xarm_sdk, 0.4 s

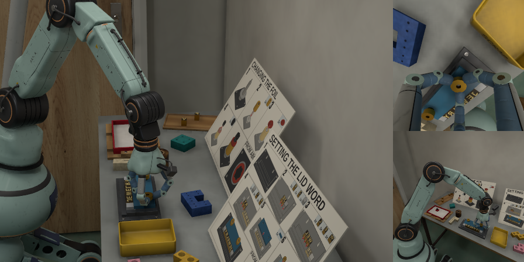R 295 -364 38, 1 0 -100, -99 -14 -1, 22, tips 0 -19 132, 18 6 132, -14 11 131. Base. Camera 182 -1805 901, 15 89 -42, 99 -16 1
arm.set_servo_cartesian([294.9, -364.1, 37.9, -179.5, 0.0, -81.8])
arm.set_gripper_position(129)
arm.move_thumb(0.0, -18.9, 131.9)
arm.move_index(18.0, 6.4, 131.6)
arm.move_middle(-14.4, 11.4, 131.4)
base.move(0.0, 0.0, 0.0)

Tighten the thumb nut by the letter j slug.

arm.set_servo_cartesian([294.8, -364.4, 38.0, -179.9, 0.4, -88.4])
arm.set_gripper_position(39)
arm.move_thumb(0.0, -7.3, 124.5)
arm.move_index(0.0, 1.4, 120.6)
arm.move_middle(-1.4, -2.6, 120.4)
base.move(0.1, 0.0, 0.0)
